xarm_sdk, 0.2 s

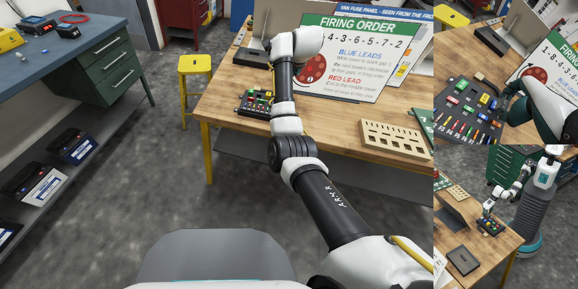R 696 -272 126, -1 0 -100, 95 -32 -1, 23, tips 15 27 124, 24 65 126, 6 66 125, -10 43 56, -22 42 51. Base. Camera 103 -4 531, 59 -1 -81, -1 -100 0
arm.set_servo_cartesian([696.0, -271.7, 125.9, -179.5, -0.1, 71.5])
arm.set_gripper_position(208)
arm.move_thumb(14.8, 27.4, 124.0)
arm.move_index(24.2, 65.4, 125.7)
arm.move_middle(6.2, 66.4, 124.7)
arm.move_ring(-10.0, 43.4, 55.7)
arm.move_little(-21.8, 41.7, 51.1)
base.move(0.0, 0.0, 0.0)

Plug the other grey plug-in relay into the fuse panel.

arm.set_servo_cartesian([716.6, -232.3, 119.2, -179.7, -0.2, 71.5])
arm.set_gripper_position(80)
arm.move_thumb(16.2, 39.4, 121.3)
arm.move_index(23.1, 58.0, 123.7)
arm.move_middle(6.0, 61.5, 123.1)
arm.move_ring(-10.4, 42.8, 55.8)
arm.move_little(-21.1, 40.9, 51.9)
base.move(0.1, 0.0, 0.0)
